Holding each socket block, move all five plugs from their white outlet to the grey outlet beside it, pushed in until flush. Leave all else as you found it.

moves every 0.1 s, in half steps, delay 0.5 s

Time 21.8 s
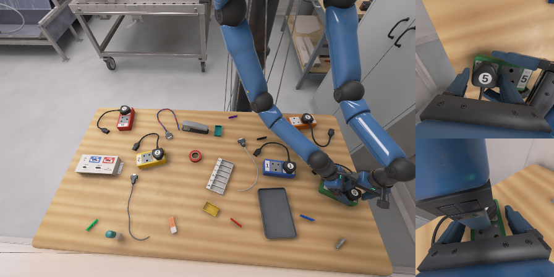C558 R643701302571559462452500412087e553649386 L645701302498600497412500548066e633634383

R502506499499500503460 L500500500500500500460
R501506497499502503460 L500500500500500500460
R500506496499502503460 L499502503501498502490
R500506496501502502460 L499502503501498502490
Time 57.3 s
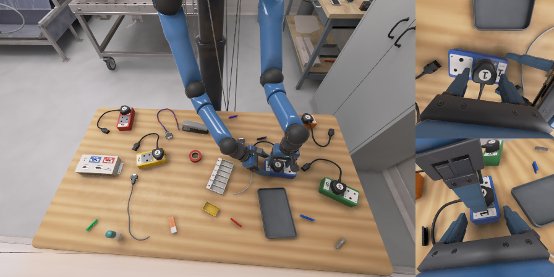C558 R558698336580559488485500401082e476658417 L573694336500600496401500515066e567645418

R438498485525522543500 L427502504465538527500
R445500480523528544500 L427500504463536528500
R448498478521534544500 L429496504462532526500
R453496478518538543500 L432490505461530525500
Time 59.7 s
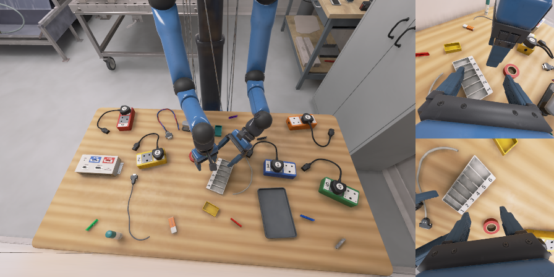C558 R481688335501600497412500453066e457647414 L499686341429559462453500588088e547664441

B494493474
B497497489
hold
L505500497
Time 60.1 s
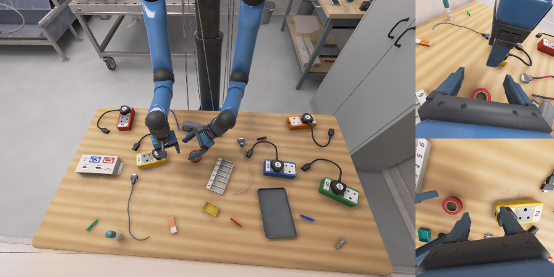C558 R442688350501600496404500471066e436647431 L461686352423559476471500596088e529664441

hold
hold
hold
R501506494 L492520498
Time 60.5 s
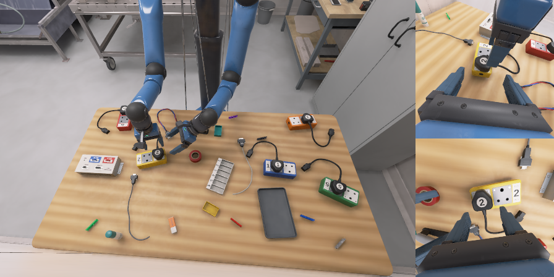C558 R430688356501600496403500477066e431647436 L449686357422560482477500597088e525664441

R509514487 L486544492
R510528486 L476556489
R507540489 L464558487
R502544492 L453556489498498501500
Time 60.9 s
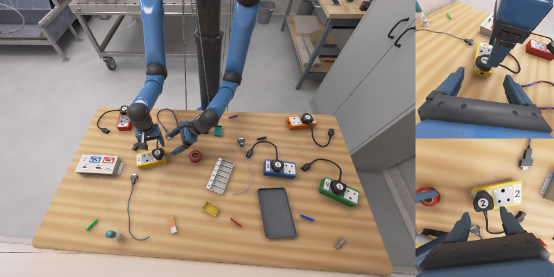C558 R431688356501600497403500477066e432647436 L450686356422559482477500597088e525663441

R501542494 L450548489
R501530497 L462534493500500500500
R502516499 L481516496
L493504500
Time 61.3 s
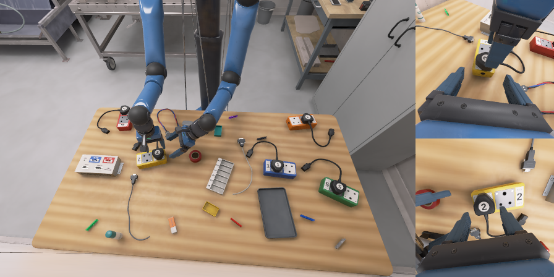C558 R432693354501600497403500477066e432646435 L446695355421559482477500597088e522662438

L498500501
hold
R498500501500500500460 L500500500500500500460
R498500501500500500460 L500500500500500500460
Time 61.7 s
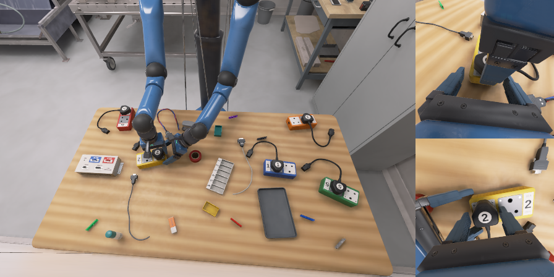C558 R432701352501600497403500477066e432646434 L436705352421559481477500597088e518659434

R500500500500500500460 L500500500500500500460
L500500500500500500460
R500498500500500500460 L500500500500500500460
R502498499500498500490 L500500500500500500490
